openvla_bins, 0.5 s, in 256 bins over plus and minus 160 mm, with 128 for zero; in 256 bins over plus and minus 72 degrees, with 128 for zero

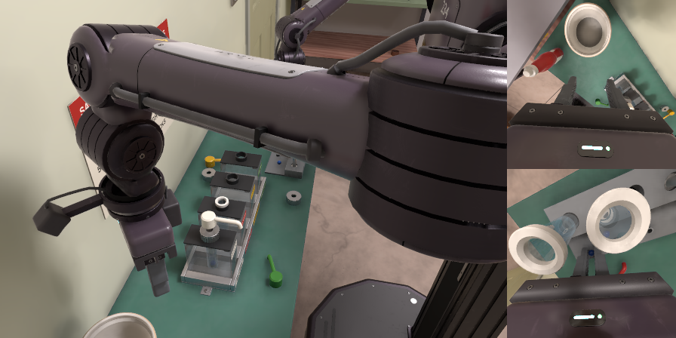R 99 -140 1239, -1 78 63, -49 55 -68, 10. L -133 132 533, 0 78 63, -48 -55 68, 51. Base. Camera 1434, 0 -77 -63

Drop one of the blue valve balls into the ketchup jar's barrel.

125 108 102 128 128 128 16 128 128 128 128 128 128 119 128 128 128
